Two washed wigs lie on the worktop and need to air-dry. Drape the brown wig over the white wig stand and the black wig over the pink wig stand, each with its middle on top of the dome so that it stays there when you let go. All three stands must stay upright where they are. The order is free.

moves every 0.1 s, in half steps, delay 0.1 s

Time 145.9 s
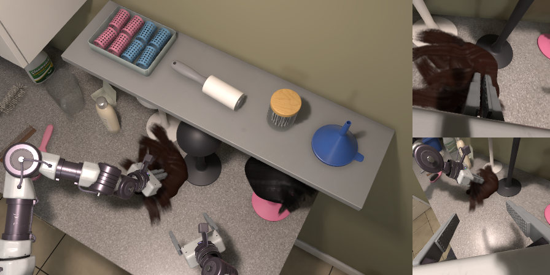C564 R481811332462562569588500548104e541763229 L458845385550574545566500425007e366766364

L434468457493512507500
L434470457493514507500
L434468457493514507500e430478479
L432470459495514507500
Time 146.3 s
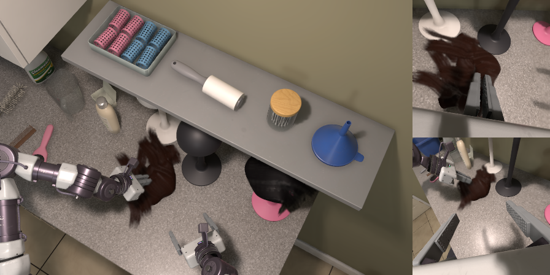C564 R481811332462562569588500548104e541763229 L447840378550577539561500421007e353762361

L436470459495512507500
L458482473
L482490487498504502500
hold
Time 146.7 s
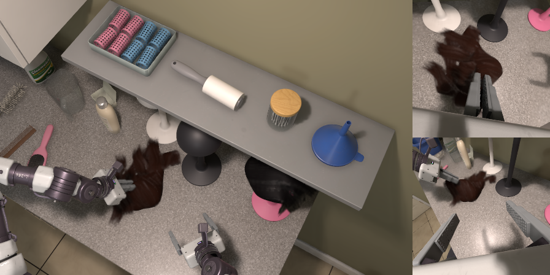C564 R481811331462562569588500548104e541763229 L434834370550580532554500416007e340759357

hold
hold
hold
L497498495
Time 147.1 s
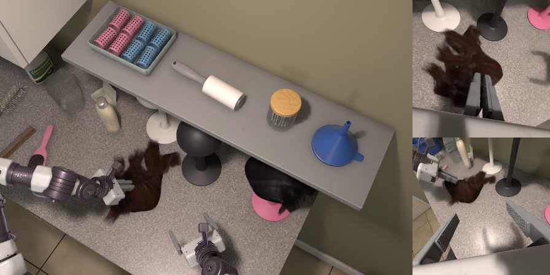C564 R481812332462562569588501548104e541763229 L434834371550581531553499415007e340759357

L497496495
hold
hold
hold
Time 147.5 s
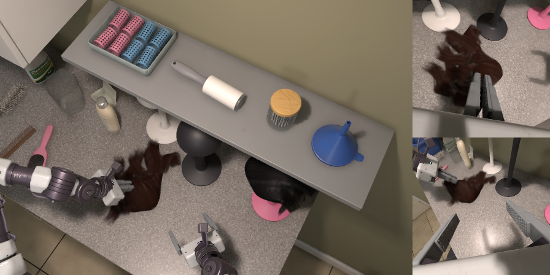C564 R481811332462562569588500548104e541763229 L433834370550581531553500415007e340759357

hold
L500468498
L500436498503500496500
L502412500
L500414500503500496500e484462475
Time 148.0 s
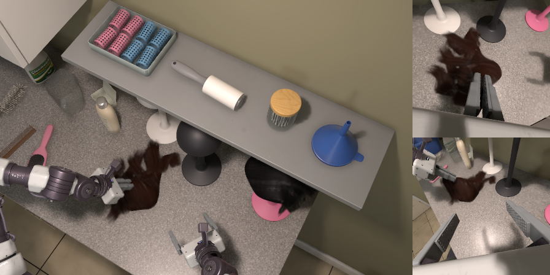C564 R481812332462562569588500548104e541763229 L434829370551580531553499415007e339757355

L502412500503500496500e490460474
L502414502505500495500e490464474
L504412503
L502412502503500494500
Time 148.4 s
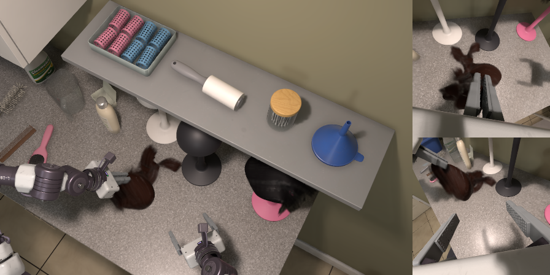C564 R481811332462562569588500548104e541763229 L434813371553578533553500415007e336750350

L502414500503500496500
L502414500503500494500
L502414500503500496500e500468476
L502414500503500496500e500468474
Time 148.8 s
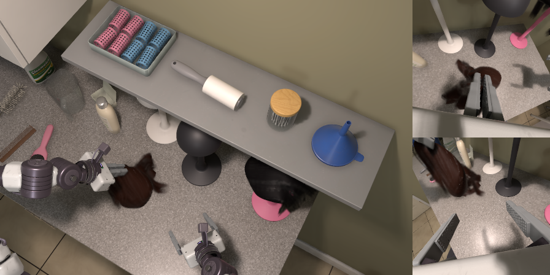C564 R481812332462562569588500548104e541763229 L435799371555576534553500415007e334744346

L502412500505500497500
L502412500505500495500
L502414500
L500420502503500496500
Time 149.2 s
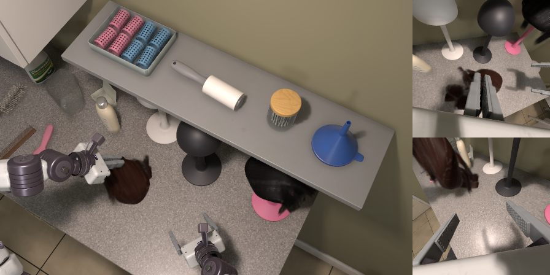C564 R481812332462562569588500548104e541763229 L435783372557574536553500415007e334738341

L500444500503500496500
hold
hold
hold
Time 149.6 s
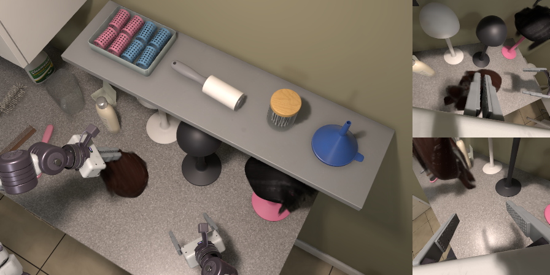C564 R481811332462562569588500548104e541763229 L436770372559572537553500415007e335735338

hold
hold
hold
L500498498
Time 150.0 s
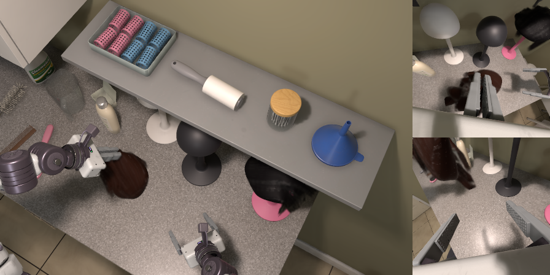C564 R481812332462562569588500548104e541763229 L436770372559572537553500415007e335735338

hold
hold
hold
hold
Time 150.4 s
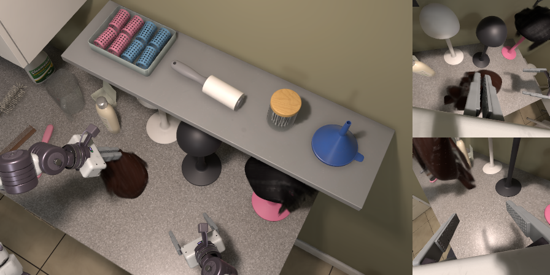C564 R481812332462562569588500548104e541763229 L436770372559572537553500415007e335735339

hold
hold
hold
hold
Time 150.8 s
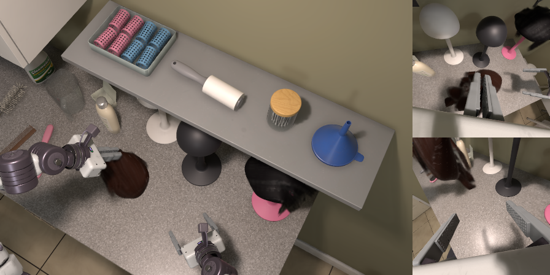C564 R481812332462562569588500548104e541763229 L436770372559572537553500415007e335735339

hold
hold
hold
hold
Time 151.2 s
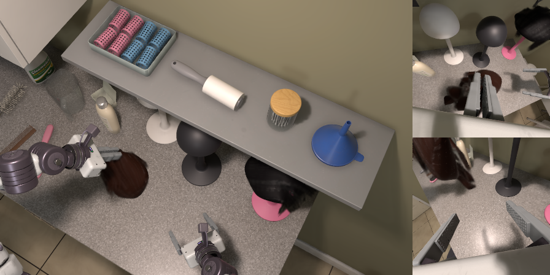C564 R481812332462562569588500548104e541763229 L436770372559572537553500415007e335735339

hold
hold
hold
hold
hold
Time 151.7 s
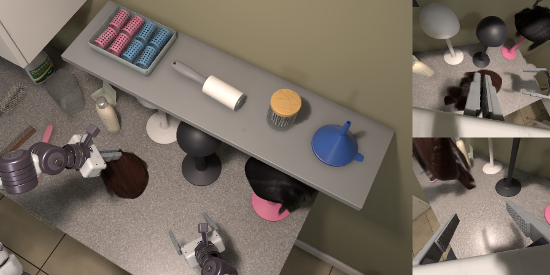C564 R481812332462562569588500548104e541763229 L436770372559572537553500415007e335735339

hold
hold
hold
hold
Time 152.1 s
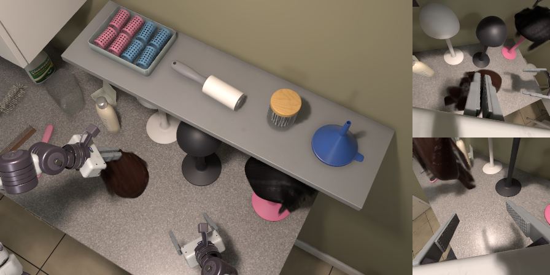C564 R481812332462562569588500548104e541763229 L436770372559572537553500415007e335735339

hold
hold
hold
hold
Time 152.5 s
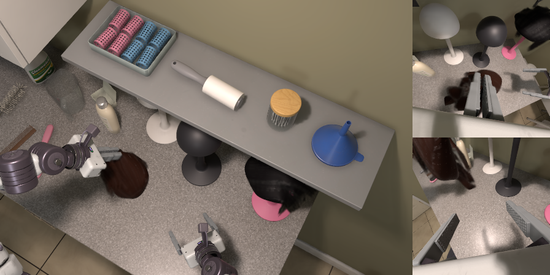C564 R481812332462562569588500548104e541763229 L436770372559572537553500415007e335735339

hold
hold
hold
hold
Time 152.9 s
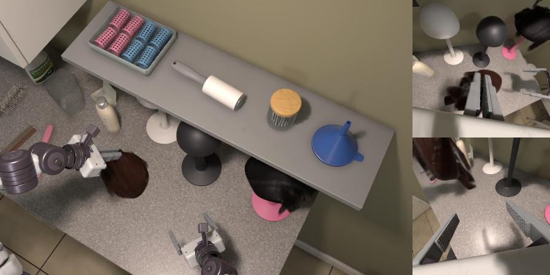C564 R481812332462562569588500548104e541763229 L436770372559572537553500415007e335735339

hold
hold
hold
L465510507500496502500e476510498
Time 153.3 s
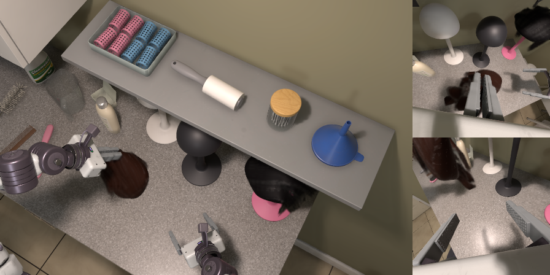C564 R481812332462562569588500548104e541763229 L436770372559572537553500415007e335735339

L429524515500492502500e450524496
L403532523498490502500e432538495
L399534525498490502500e434544496
L405534524498492502500e440546497
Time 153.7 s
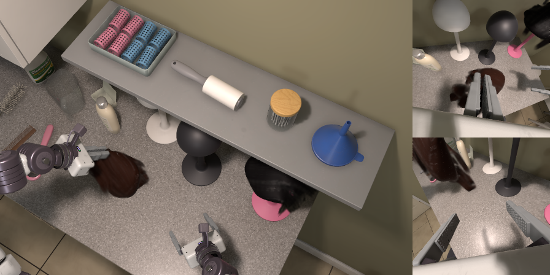C564 R481811332462562569588500548104e541763229 L424774376556573539557500418007e327739338

L411536523499490504500e444546495
L428542519499492504500e454546499
L445554516497492504500e465544503
L466568513497494504500e476540508
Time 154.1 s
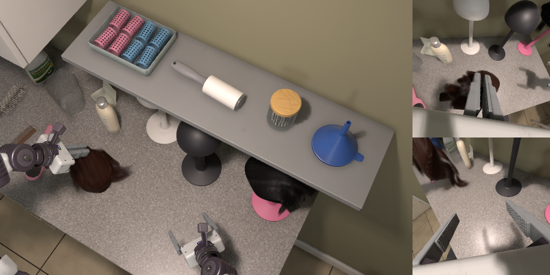C564 R481812332462562569588500548104e541763229 L408782380553574541561500421007e316748337

L482578509
L493586509497496504500
L497586508
L499584508498496502500
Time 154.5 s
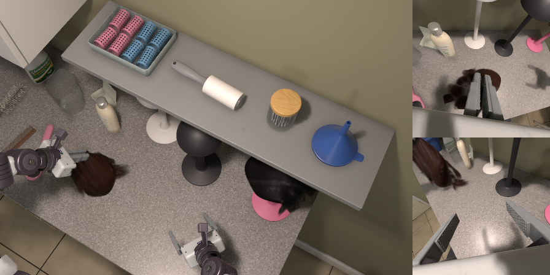C564 R481811332462562569588500548104e541763229 L405796382551575542563500423007e312756339

L501584508500496502500
L506580513500494502500e507524519
L511574520e515518521
L519570523500494500500
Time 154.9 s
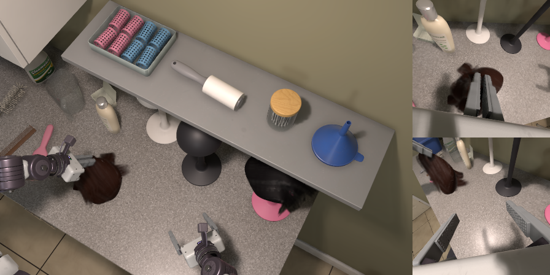C564 R481811332462562569588500548104e541763229 L405812385549577542565500424007e312763342

L522566526500494500500
L522566528500492500500
L522568530500494500500
L522566530502494500500
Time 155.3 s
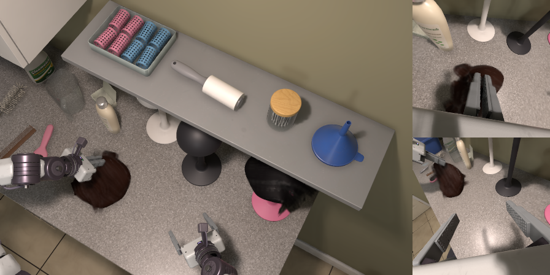C564 R481812332462562569588500548104e541763229 L409827391546577544569500427007e316766347

L524564528502494498500
L526560530500492498500e538512528
L527556533500492500500
L527550537500492500500
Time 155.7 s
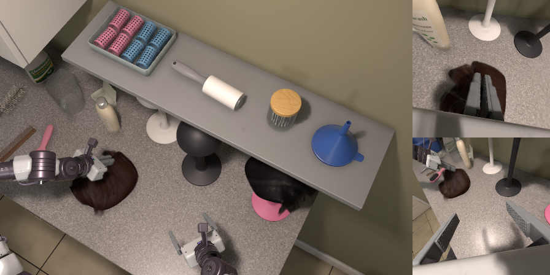C564 R481811332462562569588500548104e541763229 L414840397545577546572500430007e322770353

L529548537502494500500
L528548539500494498500
L529546537500494500500
L528546539500492500500
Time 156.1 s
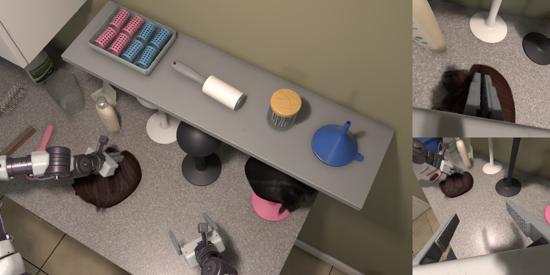C564 R481811332462562569588500548104e541763229 L420849404543577548575500433007e331773358

L527542535502492500500
L519530521
hold
L500500500
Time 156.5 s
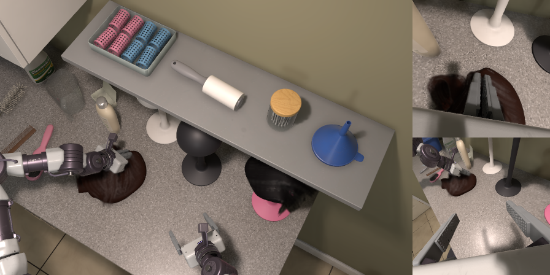C564 R481812332462562569588500548104e541763229 L424857410540577549577500436007e339776362

hold
hold
L498498498500500500508
L496494497500500500522
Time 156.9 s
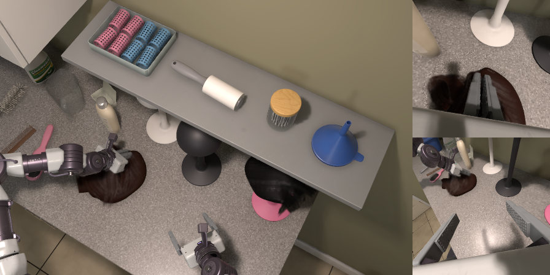C564 R481811332462562569588500548104e541763229 L424856410541577550577500436007e339777362

L497492495
L497490495500500498530
L497490495
L497490495500500500529
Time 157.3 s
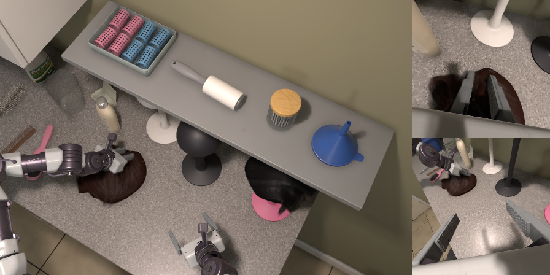C564 R481812332462562569588500548104e541763229 L424855410541577549577500436033e338776362

L497492495
L499488494500500500521
L501476492e503480496
L504460490500500500513e507470495
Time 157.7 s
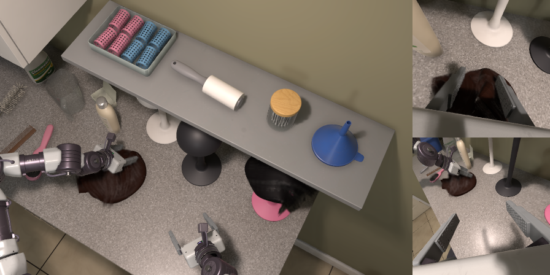C564 R481812332462562569588500548104e541763229 L423854409541577549577500436064e337776361

L508448489
L508444487500500500514
L509446483
L508454475502502500510
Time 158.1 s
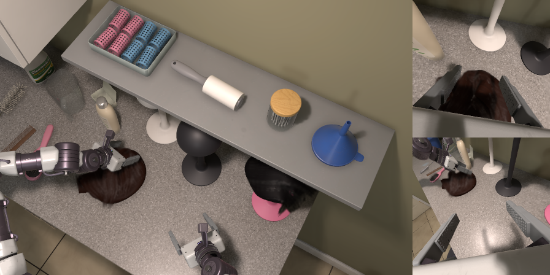C564 R481811332462562569588500548104e541763229 L424846408541577549577500436082e338770360

L507472457502504500500
L505488440502504498508
L504502424503506496500
L505506420503506496508
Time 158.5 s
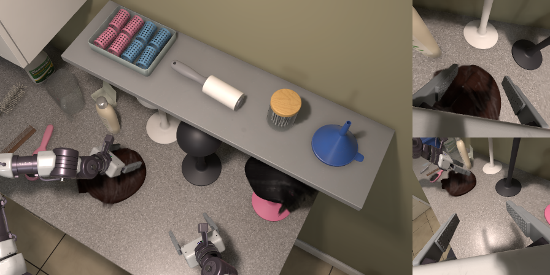C564 R481812332462562569588500548104e541763229 L426840399542576550576500435098e337766359

L503510419502508498500e506492499
L502510423502508498500
L502506448
hold
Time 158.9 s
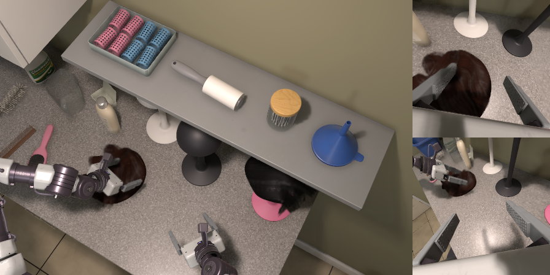C564 R481811332462562569588500548104e541763229 L427842384546574549573500431104e337765358

hold
L498500500
hold
L498500498500500500491
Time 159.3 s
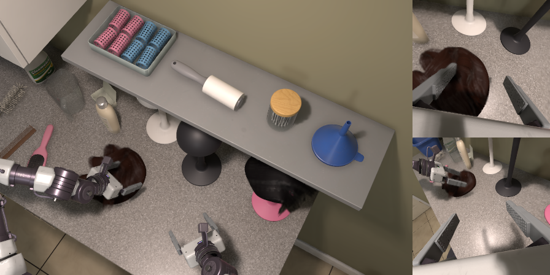C564 R481812332462562569588500548104e541763229 L427842383546574549572500431104e338765358

L501512494502498502500
L503530492507494507482
L506544491510492512500
L506548491512492514488
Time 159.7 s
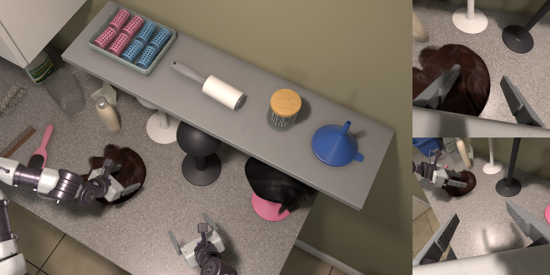C564 R481811332462562569588500548104e541763229 L427846383543574551574504433085e341765360

L506548491512490514500
L504548490512490514500
L503536492508494511500
hold
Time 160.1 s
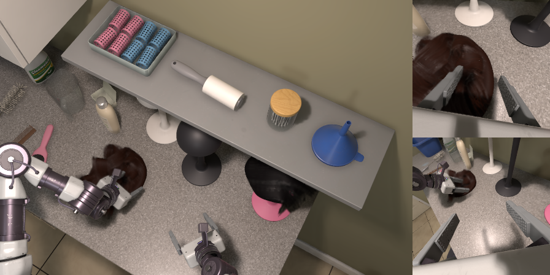C564 R481812332462562569588500548104e541763229 L428855381533573559577515438076e360765363

hold
hold
hold
hold
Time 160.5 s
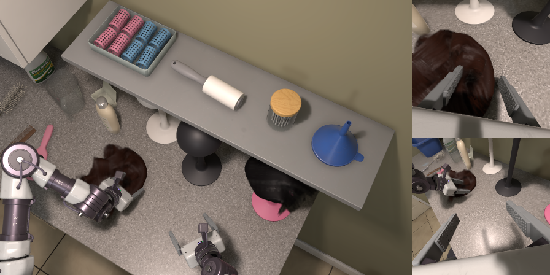C564 R481811331462562569588500548104e541763229 L428856381532573560577517438076e366765364

L500502498e499514504
L498506498e499522506
L498510498e497526508
L498512498e495524507
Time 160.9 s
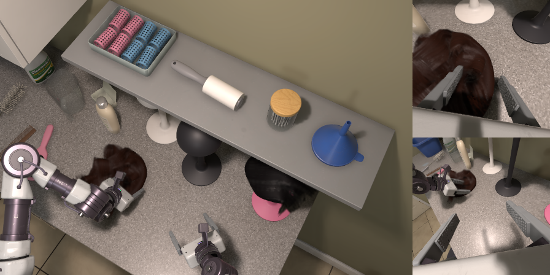C564 R481811331462562569588500548104e541763229 L428857381532573560577517438076e366767364

L498512498e497522506
L496512497e501520504
L498512498500498498500
L498510498
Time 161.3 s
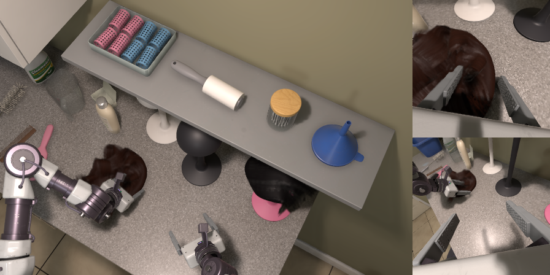C564 R481811331462562569588500548104e541763229 L428859381532573560577518438076e365770365

L499512496
L497514495
L497514495
hold
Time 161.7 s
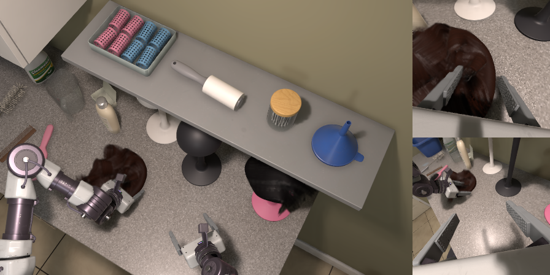C564 R481811331462562569588500548104e541763229 L428860381532572561577518439076e367771365

L498498500500500500500
L498498498498500500500
hold
hold
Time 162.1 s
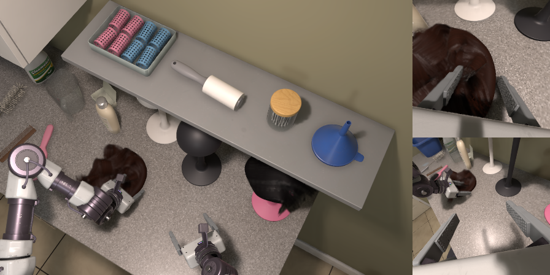C564 R481812331462562569588500548104e541763229 L428860381531572562577519439076e367771365

hold
hold
L500506498493504503488
L502510498493508507490
L502512498494510511490
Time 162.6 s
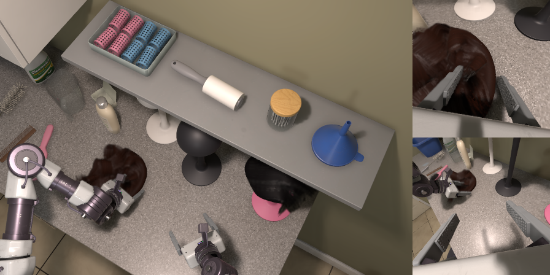C564 R481811331462562569588500548104e541763229 L428860381531573561576519438074e366771365

L500510500496508512490
L500508500496508512490
L500508500498508512490
L500508500500508512490
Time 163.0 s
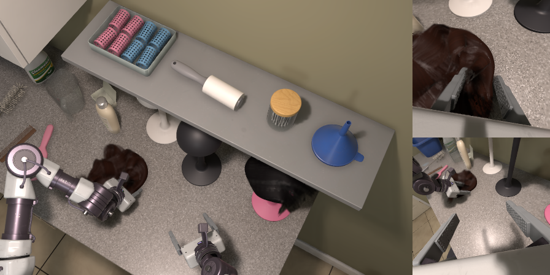C564 R481811331462562569588500548104e541763229 L429862382529577558571523434056e366771366

L500510500502506511490
L498508500501502506490
L498506500501500504490
L498504500500500502490
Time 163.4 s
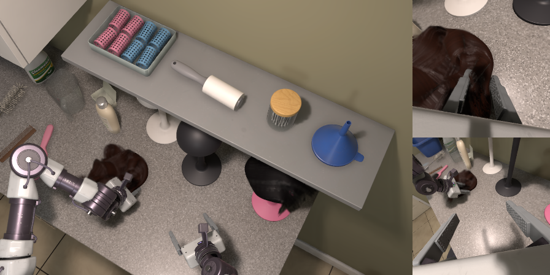C564 R481811331462562569588500548104e541763229 L429863382526577558567529431040e369771365

L498502500500500500490
L498500500500500500490
L496500499500500500490
L498500498500500500490
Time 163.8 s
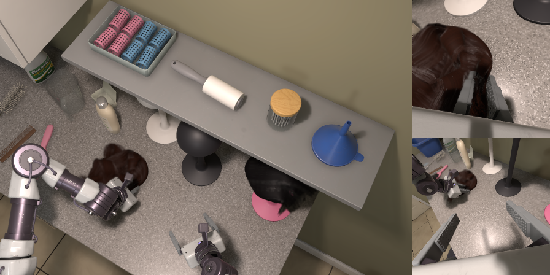C564 R481811331462562569588500548104e541763229 L429863382525578558567530432022e370771365

L498500498500500500490
L498500498500500500491
L498500500500500500492
L498500500500500500492
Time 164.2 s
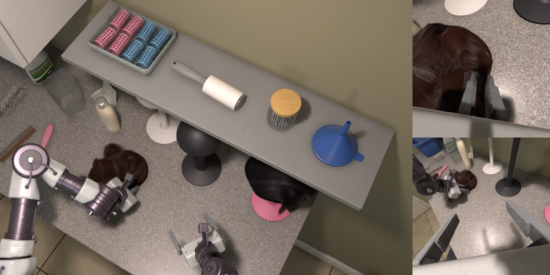C564 R481811332462562569588500548104e541763229 L429863382525578558567530432016e370771365

L498502500500500500492
hold
hold
L498500498
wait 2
L494482501
L489464502
L487446506498502498500
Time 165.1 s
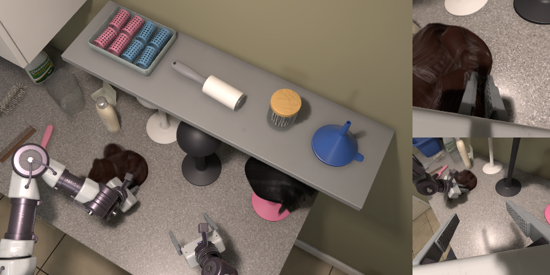C564 R481812332462562569588500548104e541763229 L429863382525578558567529432016e370771365

L483442507
L480432511495502491500
L475424516494502487500e404472479
L473418520493502483500
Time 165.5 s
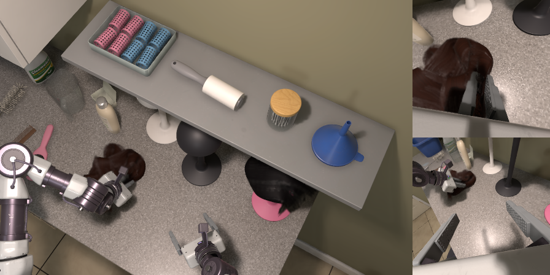C564 R481811332462562569588500548104e541763229 L427854384526578557567528431016e360765363

L473416520491504482500
L473416518491504482500
L473414520491504482500
L475414520493504483500
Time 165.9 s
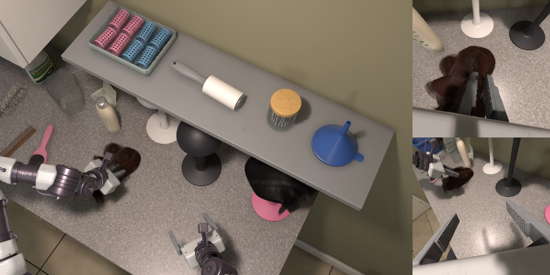C564 R481811332462562569588500548104e541763229 L422839387535577552568517429015e338762358

L475412520493504481500
L477412521497502481500e439502466
L479412519499502482500e448498468
L483408520505500483500
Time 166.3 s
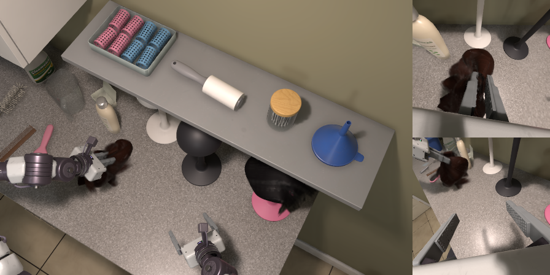C564 R481812332462562569588500548104e541763229 L416821392547575548568505427015e323763351

L487406520509500483500
L489404520513498482500
L491404521515498482500
L491402521517496482500
